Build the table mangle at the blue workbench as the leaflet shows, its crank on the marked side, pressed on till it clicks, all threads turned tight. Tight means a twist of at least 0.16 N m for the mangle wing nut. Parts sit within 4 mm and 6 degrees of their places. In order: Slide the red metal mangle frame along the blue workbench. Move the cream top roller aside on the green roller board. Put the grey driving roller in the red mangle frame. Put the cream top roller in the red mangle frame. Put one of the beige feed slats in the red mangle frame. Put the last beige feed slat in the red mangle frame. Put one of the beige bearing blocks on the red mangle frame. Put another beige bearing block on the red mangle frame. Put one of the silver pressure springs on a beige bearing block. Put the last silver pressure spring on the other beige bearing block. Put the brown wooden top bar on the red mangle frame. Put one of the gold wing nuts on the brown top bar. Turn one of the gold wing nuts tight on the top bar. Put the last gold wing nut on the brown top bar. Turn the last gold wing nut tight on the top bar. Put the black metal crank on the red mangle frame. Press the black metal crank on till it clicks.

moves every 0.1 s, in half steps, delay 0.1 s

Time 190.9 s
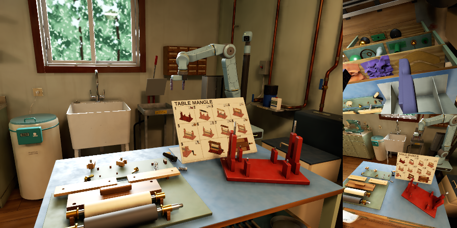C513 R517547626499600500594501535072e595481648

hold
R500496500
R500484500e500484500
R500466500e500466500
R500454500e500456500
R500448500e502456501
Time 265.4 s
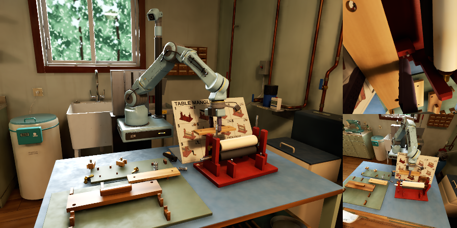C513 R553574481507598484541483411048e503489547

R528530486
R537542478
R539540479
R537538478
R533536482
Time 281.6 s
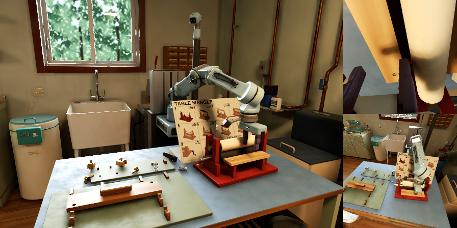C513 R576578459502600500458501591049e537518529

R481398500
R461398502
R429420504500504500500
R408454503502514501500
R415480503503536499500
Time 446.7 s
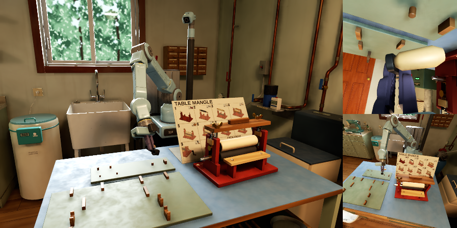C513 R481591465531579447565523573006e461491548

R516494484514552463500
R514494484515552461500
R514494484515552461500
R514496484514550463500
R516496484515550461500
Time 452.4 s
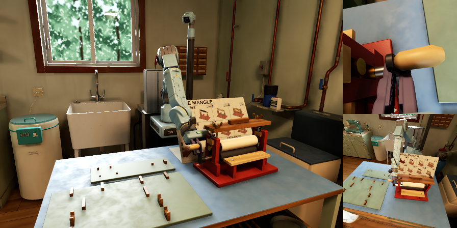C513 R529586446535557426410500457006e495495535

R497500497
R491500495
R487500494e480506498
R487500494
hold
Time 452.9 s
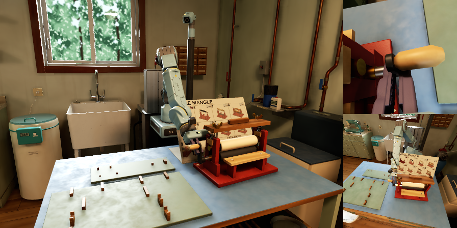C513 R528586446536557426410501456006e493495534

hold
hold
hold
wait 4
R492500497
R496500499500502500510
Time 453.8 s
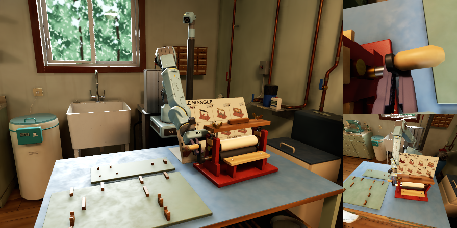C513 R528586446536557426410501456006e492495534

R496500499500502500509
hold
hold
hold
hold
R497498503
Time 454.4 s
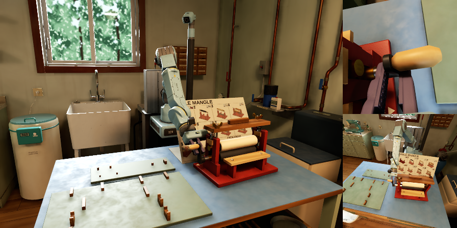C513 R528586446536557426410501457015e492495534

R494490513
R488480523500500500485
R487466525
R491454522
R492432510
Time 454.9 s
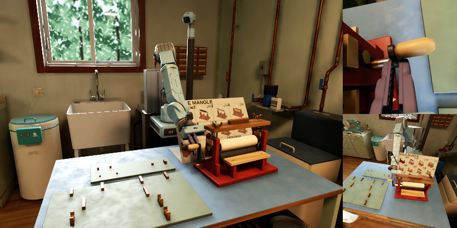C513 R526581450536557426410501457007e491491538

R495410503
R499414504
R501426498
R499444497
R500458500
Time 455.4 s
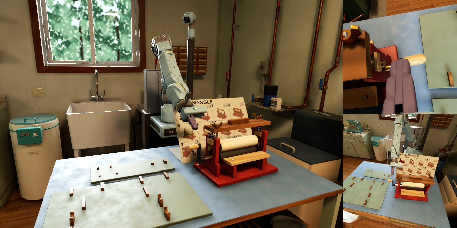C513 R525560451535557426410500457000e487481549

R503482499
hold
hold
hold
hold
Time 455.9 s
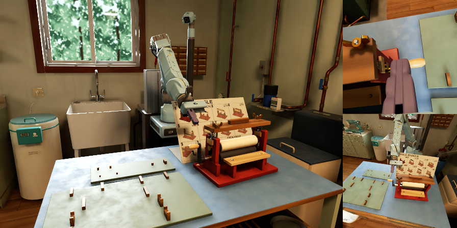C513 R525556451535557426410501457000e485479551

R500500500
R497498495498500499500
R496496488497502497500
R492494480494504494500
R490490473492504493500
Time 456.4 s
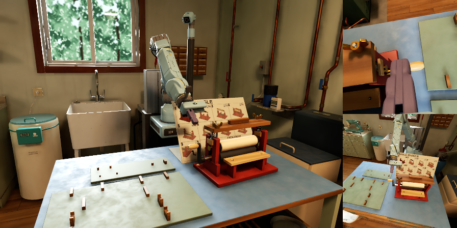C513 R524556449536555425409501458000e485480551

R488488467490502492500e500512487
R485486461489502490500e503514484
R485484457487502487500e506516483
R485482457487502487500e506516481
R485484457487500487500e508518477
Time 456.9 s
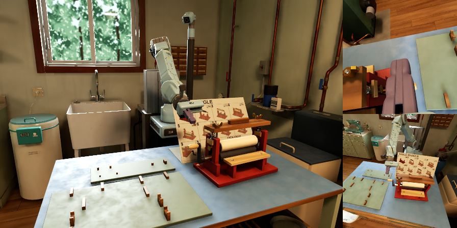C513 R521552439539544419409506460000e485483547

R487484456486496485500e510522476
R490484459489494484500e510524476
R494486462490490484500e513526475
R498488468492488485500e513526475
R502494473496484486500e513528473
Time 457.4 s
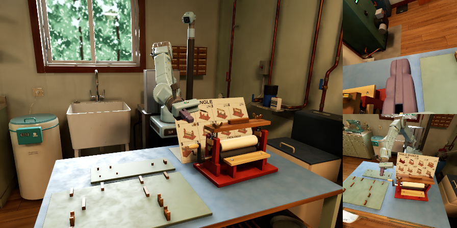C513 R518548428549530418413515453000e487489540

R505498478502480488500e515530473
R509504484506478487500e517532474
R511512493511478491500e517532474
R515518501516476495500e518532477
R515524505522476497500e518532477
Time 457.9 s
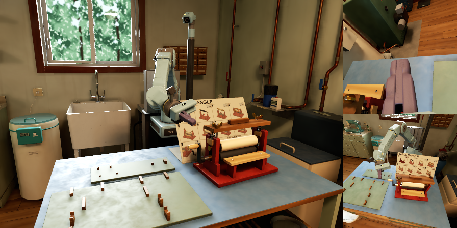C513 R521549425566529431425527439000e492497533

R514530509527478501500e520532477
R512534515532480504500e522532478
R508536520534482507500e521532482
R506536521535486509500e521530482
R503538522538490513500e520528484
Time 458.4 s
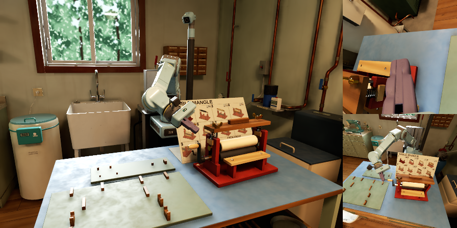C513 R523558428576547455436542436000e497506527

R501536522537492514500e520528485
R499534523537494516500
R497530522534498518500
R496526520530500516500
R494520519528502516500
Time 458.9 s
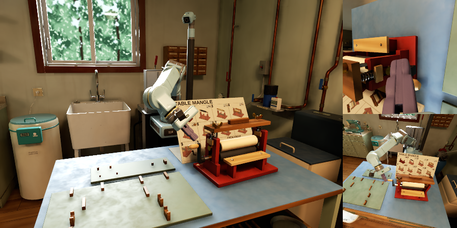C513 R523567434568570479431552449000e503513524

R492518516524504516500
R496514513518504515500
R497510509515502511500
R496508507512502508500
R496506505507502504500
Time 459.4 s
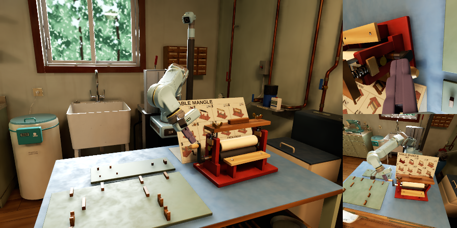C513 R522571438558581491423551461000e506517522

hold
hold
R503502499
R511518499499500502500
R518532502
R515532511499502502500
